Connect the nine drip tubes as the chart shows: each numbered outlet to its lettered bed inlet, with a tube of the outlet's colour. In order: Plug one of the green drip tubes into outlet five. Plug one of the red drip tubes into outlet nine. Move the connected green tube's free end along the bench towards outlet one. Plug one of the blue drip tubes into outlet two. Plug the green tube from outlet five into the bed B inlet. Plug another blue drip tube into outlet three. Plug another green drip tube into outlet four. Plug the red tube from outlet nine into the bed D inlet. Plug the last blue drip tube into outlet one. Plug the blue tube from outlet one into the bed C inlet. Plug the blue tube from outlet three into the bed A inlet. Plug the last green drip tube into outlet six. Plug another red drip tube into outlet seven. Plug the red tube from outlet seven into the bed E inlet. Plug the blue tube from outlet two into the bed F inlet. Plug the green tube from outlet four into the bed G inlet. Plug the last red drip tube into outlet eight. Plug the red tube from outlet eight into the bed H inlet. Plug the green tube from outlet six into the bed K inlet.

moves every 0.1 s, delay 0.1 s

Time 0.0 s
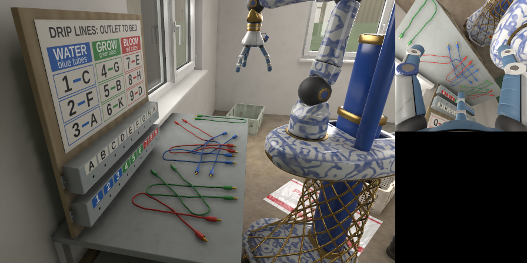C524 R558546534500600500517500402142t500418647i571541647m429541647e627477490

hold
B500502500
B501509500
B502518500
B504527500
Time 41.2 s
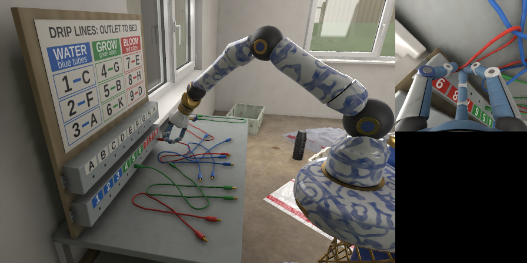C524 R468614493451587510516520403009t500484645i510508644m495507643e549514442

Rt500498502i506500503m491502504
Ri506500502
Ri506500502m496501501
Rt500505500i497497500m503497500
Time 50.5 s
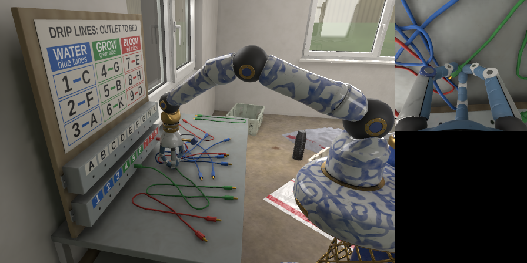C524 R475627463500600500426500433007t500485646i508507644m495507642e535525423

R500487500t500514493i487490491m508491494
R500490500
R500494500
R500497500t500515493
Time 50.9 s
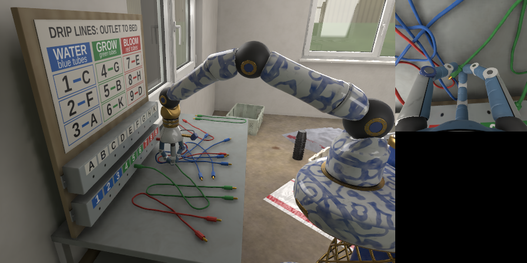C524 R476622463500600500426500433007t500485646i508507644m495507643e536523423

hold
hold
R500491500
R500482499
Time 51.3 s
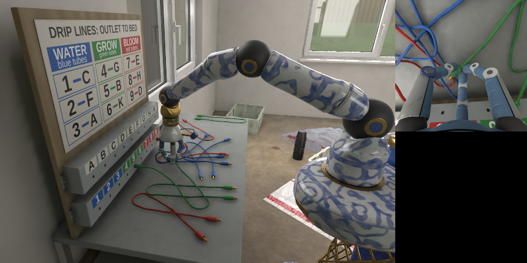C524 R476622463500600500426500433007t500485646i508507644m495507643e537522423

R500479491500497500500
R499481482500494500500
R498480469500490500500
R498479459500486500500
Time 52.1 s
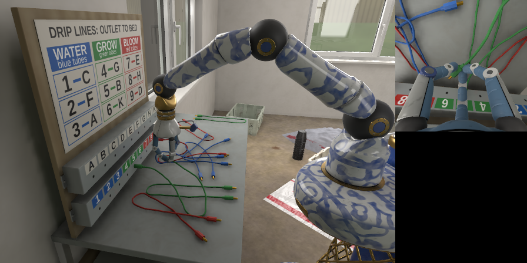C524 R474607436500600500454500411007t500485646i508507644m495507643e543509408

R497505442499474500500
R497507442500474500500t500516492i485489490m510490492
R497507442500475500500t500515492i487489490m509490493
R497508442499477500500t500517491i484488488m511489491
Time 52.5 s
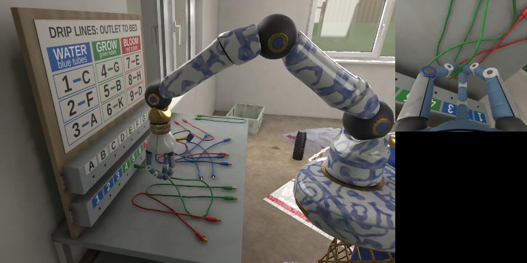C524 R473609411500600500491500400007t500485646i508507644m495507643e543508398

R497508443499480500500t500516492i486489490m510490493
R498508446500483500500t500515492m509490493
R498509453500488500500
R498512463499494500500
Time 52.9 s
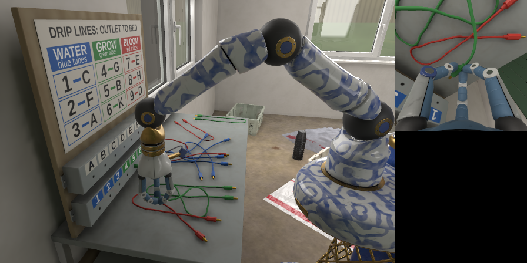C524 R471613387500600500520500402007t500485646i508507644m495507643e542512389

R499520478499498500500
R500526490
R500525497
R500520500e495511495
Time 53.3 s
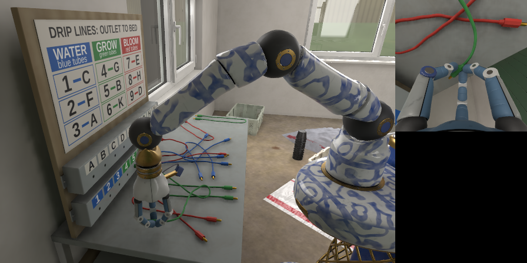C524 R471622378500600500523500403007t500485646i508507644m495507643e539518387

R500511501e498506495
Re500502498
hold
hold
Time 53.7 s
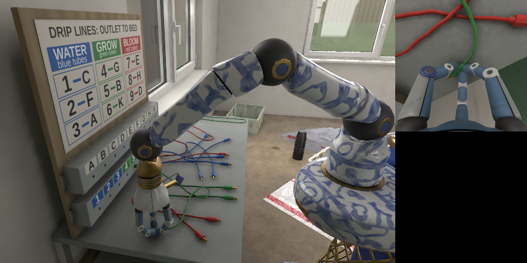C524 R471626378500600499523499403007t500485646i508507644m495507643e538519385

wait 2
Rt500513493i489491492m507492494
Rt500505497i498496497m498497499
Rt500495500i509502501m488503503
Rt500492500i512505502m484505504
Rt500491501i513506503m483506504
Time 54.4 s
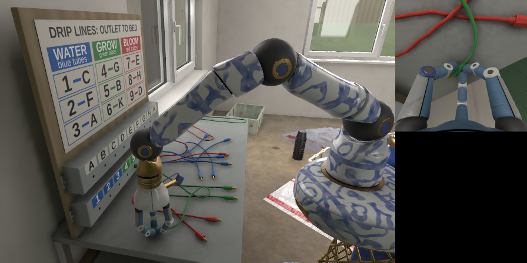C524 R471626378500600499523499403014t500482646i512507644m490508644e538519385

Rt500493501i507504502
Rt500498500m496501501
Rm501500500
R500496500t500501500
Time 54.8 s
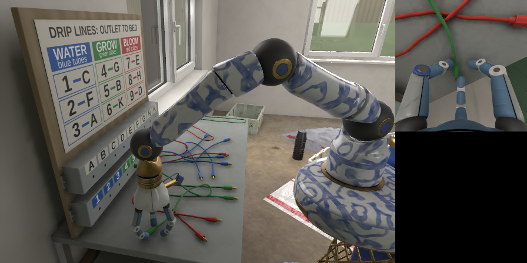C524 R471626378500600499523499403035t500475647i521512647m477513647e538519385

R500489500t500501500
R500483500
R500482500
R500487500
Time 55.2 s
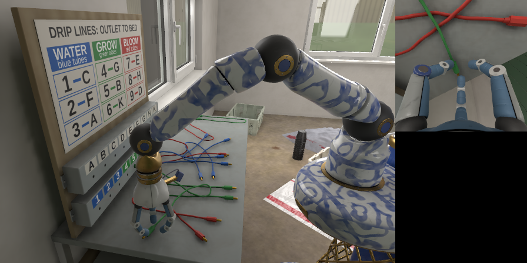C524 R471621378500600499523499403033t500476647i521512647m479512647e540516386

R500494500
hold
hold
hold
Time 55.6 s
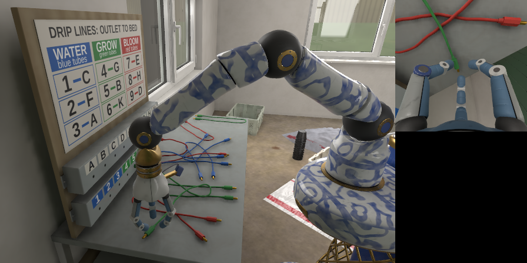C524 R471619378500600499523499403033t500476647i521512647m479512647e541515386

R502495503
R504490508501499500500
R507491516501495500500
R511494524500491500500
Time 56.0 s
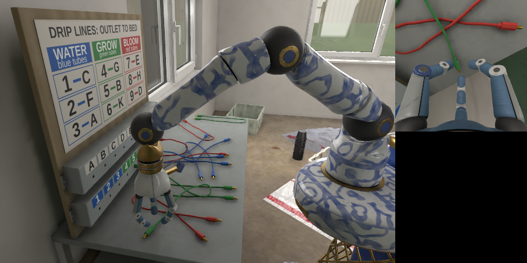C524 R472616382500600500526500403033t500476647i521512647m479512647e542512388

R515496532499484500500
R519496539500478500500
R521497544500472500500
R522497546500467500500
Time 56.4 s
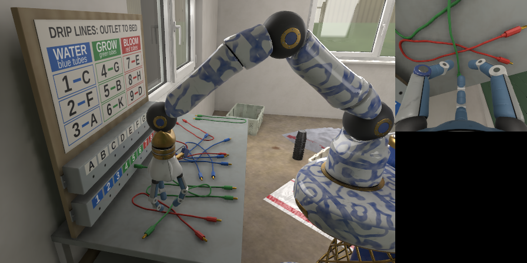C524 R480615398500600500554500416033t500476647i521512647m479513647e546504398

R523497547500464500500
R523497546500463500500
R522498546500463499500
R522498547500465499500e515492542
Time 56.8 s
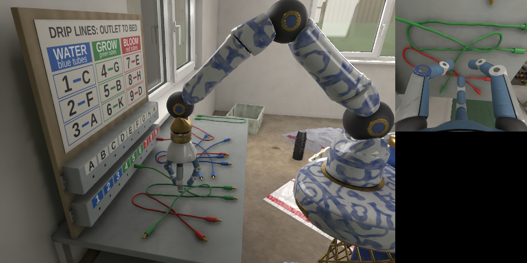C524 R490614418500600500590500456033t500476647i521512647m479513647e552499413

R522498545500470500500e518494548
R521498542500475500500e521499554
R517498536500482500500e522504553
R515498532500490500500e521507547
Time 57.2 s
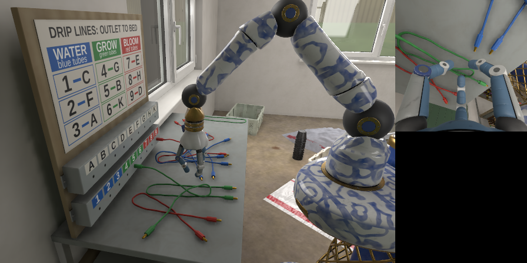C524 R499613436500600500600500493033t500476647i521512647m479513647e560498435

R514500529500496500500e519507537
R512502527500499500500e515506528
R508507518e508507519
R504510508e502508512
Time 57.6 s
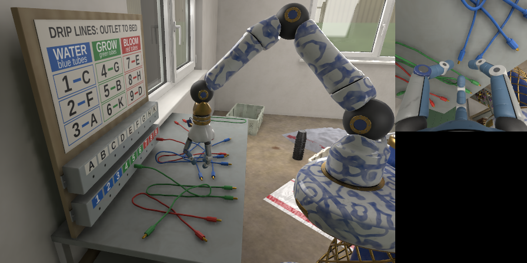C524 R504614447500600500600500497033t500476647i521512647m479513647e567501448

R502507502
hold
hold
hold
R500508502e498506507
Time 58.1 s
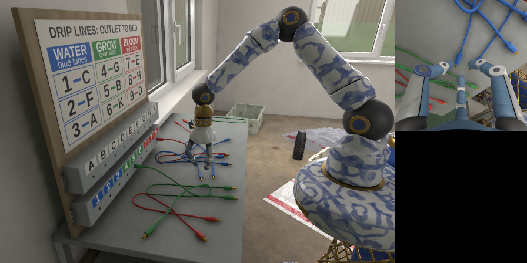C524 R504616447500600500600500497033t500476647i521512647m479513647e567502449

R500516504e497513513
R501521504e496517515
R501522503e496518515
R501519502
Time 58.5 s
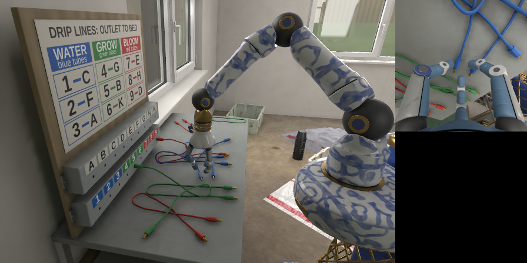C524 R504623449500600500600500497033t500476647i521512647m479513647e565508455

R500515501500501500500t500502500i498499500m502499500
R498508500t500506498i493496497m507496497
R497503500t500502500i499499500m502499500
Rt500504500i497497500m503498500
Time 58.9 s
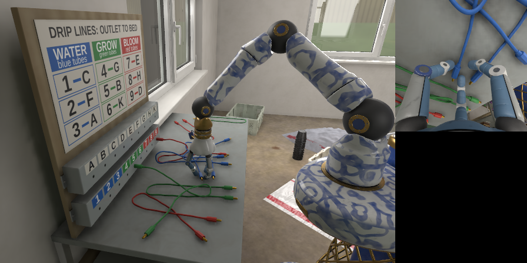C524 R504628449500600500600500496026t500479646i518511646m483511645e564511456

Ri498499501
R500502499t500503501i498498501m502498501
Rt500501501i497498501m503497501
Rt500499500i497497500m503497500
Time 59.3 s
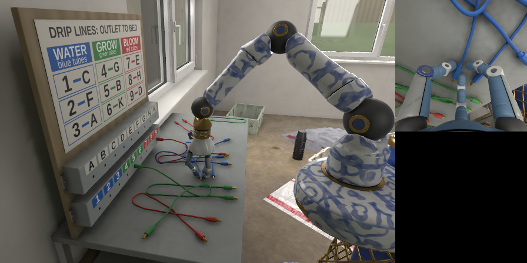C524 R503628449500600500600500496022t500481647i516509646m484510646e564511456

Ri496497500m504497500
Ri495497500m505496500
hold
Ri496498500m504497500
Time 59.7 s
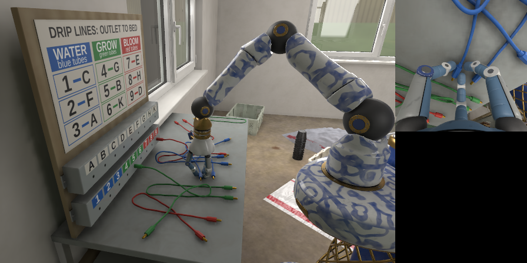C524 R504628449500600500600500496017t500479646i512506647m487508647e564511456

Ri495498500m505497500
Ri495498500m505497500
Ri495498500m505497500
R499503501i500500499m505496500
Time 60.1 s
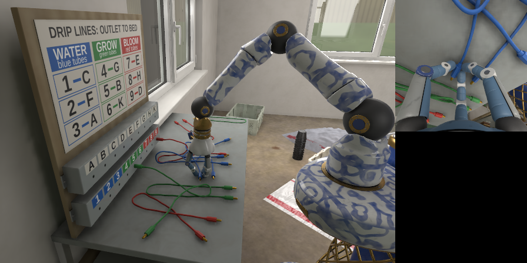C524 R504627449500600500600500496011t500479647i508504647m491506647e564511456

Ri501501500m505496500
Rt500508497i490494494m509494494
Rt500516492i479488486m517489486
Rt500523488i473484478m524485478
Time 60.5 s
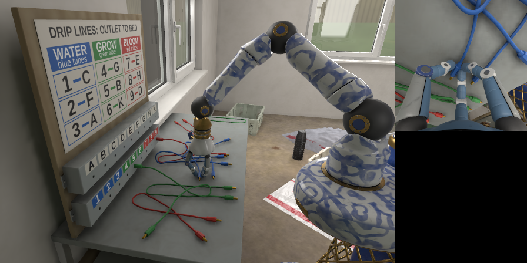C524 R504628449500600500600500496008t500479646i507504646m495504647e563511456

Rt500521489i474485479m524486480
Rm523486481
Rt500520490i475486480
R501500500
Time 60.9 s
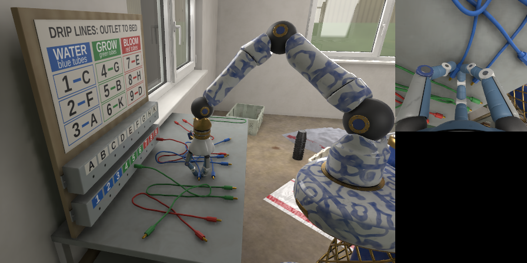C524 R503628449500600500600500496005t500480646i505503646m495504645e563511456

R501496500
R500491500
R500487500t500518492i478487483m521488484
R500487500t500514494i482490488m516490488
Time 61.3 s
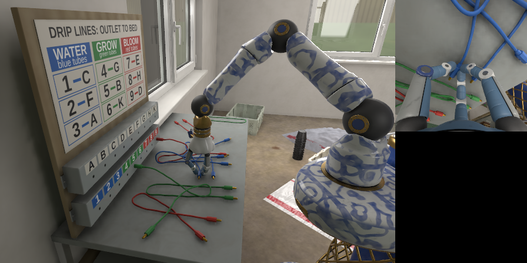C524 R504625449500600500600500496005t500480646i505503646m495503645e565509456

R500490500
R500494500
R500497500i482490487
R500499500
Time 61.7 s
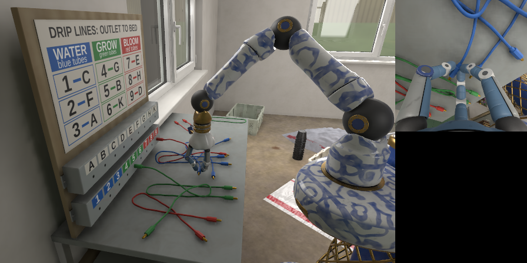C524 R504622449500600500600500496006t500480646i505503646m494503646e566508455

hold
hold
hold
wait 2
R500495500
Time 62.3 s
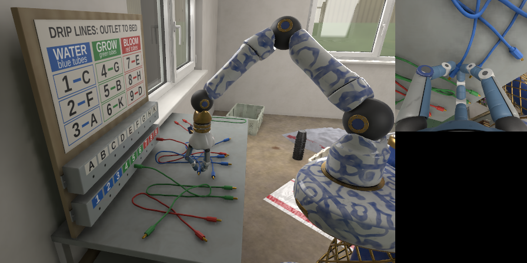C524 R504622449500600500600500496006t500480646i505503646m494503646e566508455

R500489500
R499486499
R498485497
R497483496500501500500
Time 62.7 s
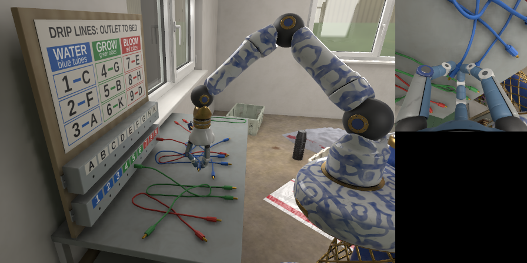C524 R503616448500600500600500496006t500480646i505503646m494503646e568505454

R498482497500502500500
R498482497500503500500
R497481496500504501500
R497480495500505501500m517491488
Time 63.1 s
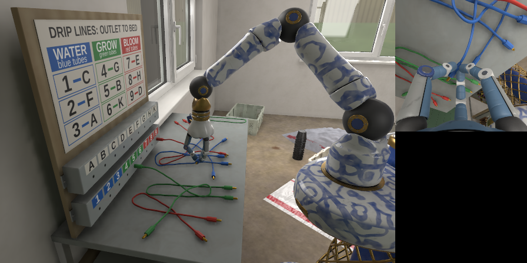C524 R502608447499600500600501491000t500487643i504498644m494501645e570501452

R497479495500506501500t500509496i482494489m519492487
R497478495500507501500t500511495i480493487m521491485
R497482496500506500500t500498504i500504503m503502502
R499491498500503500500t500499503
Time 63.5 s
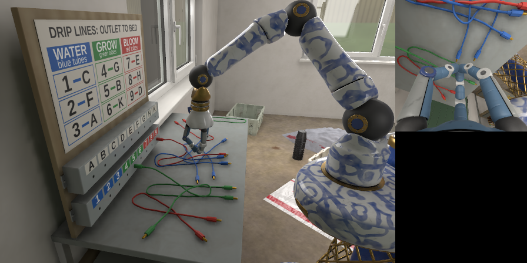C524 R501600445498600501598502482000t500487645i504498645m493501646e572497448

Rt500501502m503501501
Rt500505500
R500502500t500501500i505506499m496503498
R500508499500498500500t500494500i510508499m491506498
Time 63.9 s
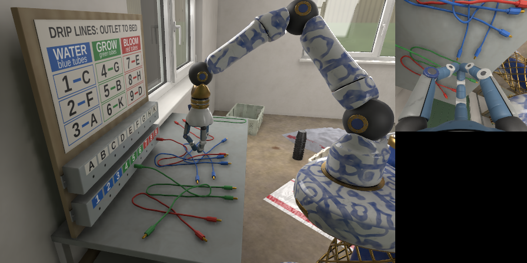C524 R501599445498600501598502482002t500489647i507502647m493504648e572497448

R500515498500495500500t500487500i514510500m486508499
R500521498500491499500i512507500
R500524497500489499500
R500524497500490499500m497502500
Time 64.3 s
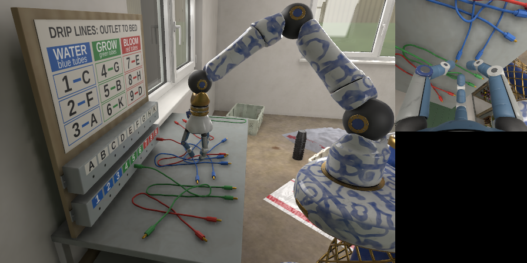C524 R501608444499600500600501493030t500476647i520511646m480511647e569501450

R501521498500492499500e493515511
R501517498500495500500e496514512
R500513499e497510509
Re498505504
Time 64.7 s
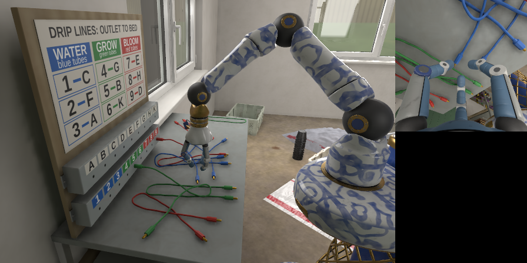C524 R501616443500600500600500501032t500476647i521512646m479512647e566506455

R500502500
hold
hold
R500507501
R500516502
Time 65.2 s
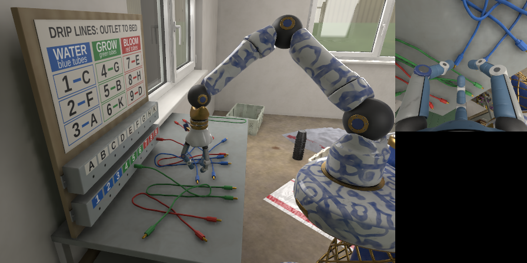C524 R501616443499600500600501501032t500476647i521512646m479512647e566507455

R500521503
R500522503500501500500
R501519502
R501515500
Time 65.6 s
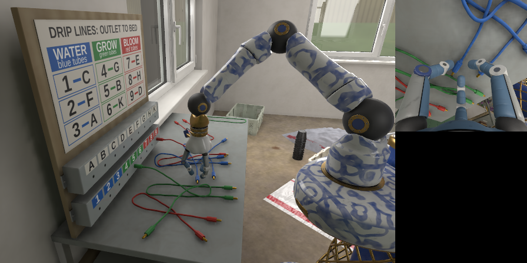C524 R501625444500600500600500500032t500476647i521512646m479512647e562512457

R501508500500500500500
hold
Rt500505500i496498500m504498500
hold
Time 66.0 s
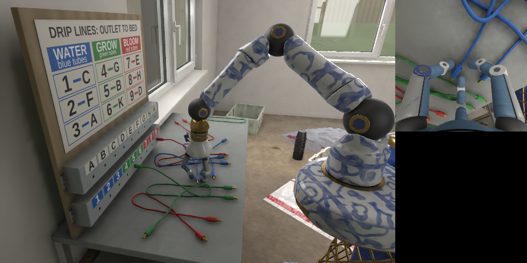C524 R501628444500600500600500500032t500476647i521512646m479512646e562513457

Rt500505500m504497500
Rt500505500i496498500m504497500
Rt500505500m504497500
Rt500505500i496498500m504497500
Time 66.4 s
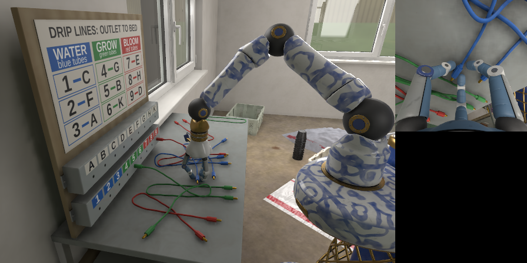C524 R501628444499600500600501500022t500480647i516509646m484510646e562513457

Rt500506500i496498500m504497500
Rt500501499i496498500m500499500
Ri496498500
Rt500500499i496498500
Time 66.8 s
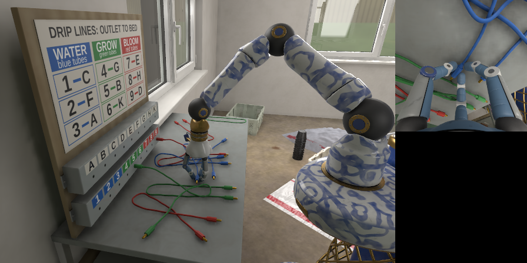C524 R501628444499600500600501500016t500482647i512507646m486508647e562513457

Ri496498500m499501500
Rt500501500i496498500
Ri499499500m501500500
Rt500509496i491494494m511493494
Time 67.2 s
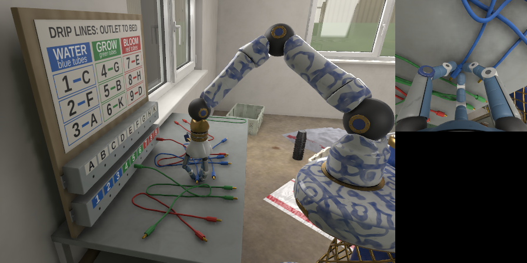C524 R501628444499600500600501500015t500481647i509505647m485509646e562513457

Rt500517492i482489487m520488488
Rt500522488i476486480m525486482
Ri478486482m519488486
Rt500520489
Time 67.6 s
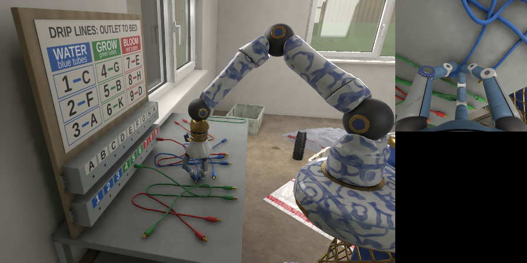C524 R501628444499600500600501500005t500483645i506505644m494505642e562513457

R501500500
R501496500
R500491500
R500487499t500514493i485490489m510492493
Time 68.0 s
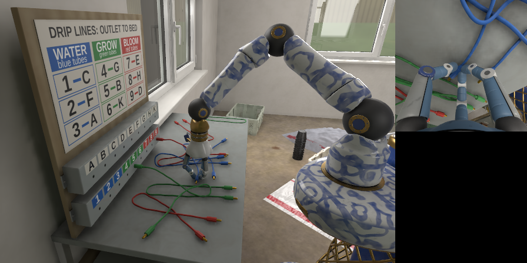C524 R501627444500600500600500500005t500484645i505505644m495506642e563512457

R500488500t500513494i486490490
R500490500
R500494500
R500497500
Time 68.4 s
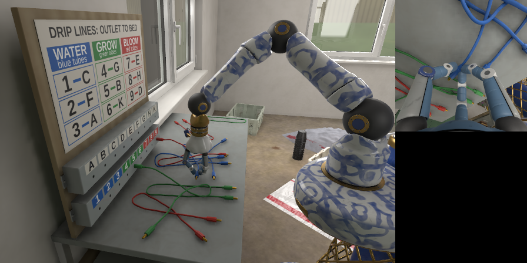C524 R501622444500600500600500500005t500483646i506505645m494505642e564510456

Rt500514493
hold
hold
R499497495
